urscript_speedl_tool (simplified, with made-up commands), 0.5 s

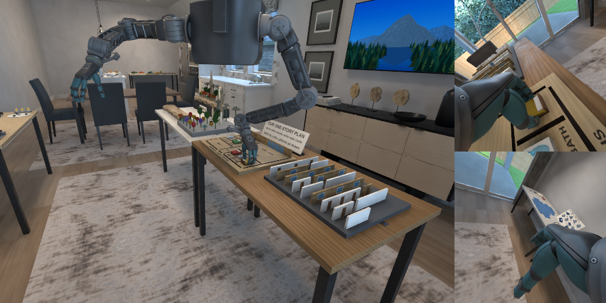R -561 160 988, 0 100 0, -27 0 -96, 96, tips 15 -12 123, 21 106 124, 4 106 125, -13 107 122. L 120 509 1144, -1 100 0, -47 0 88, 35, tips 15 -20 124, 24 -70 125, 6 -71 125, -10 -43 56. Base. Camera 1366, 1 37 93, 100 -2 0

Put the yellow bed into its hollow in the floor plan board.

right: speedl(in_tool([0.000, 0.000, 0.000, 0.00, 0.00, 0.00]), a=5)
right: rq_move(0)
right: set_thumb([0.000, 0.000, 0.000])
right: set_index([0.000, 0.000, 0.000])
right: set_middle([0.000, 0.000, 0.000])
right: set_ring([0.000, 0.000, 0.000])
left: speedl(in_tool([0.000, 0.000, 0.000, 0.00, 0.00, 0.00]), a=5)
left: rq_move(103)
left: set_thumb([-0.002, 0.047, 0.006])
left: set_index([0.001, -0.039, 0.004])
left: set_middle([0.001, -0.041, 0.004])
left: set_ring([0.000, 0.004, 0.012])
set_base([0.000, 0.000, 0.000])
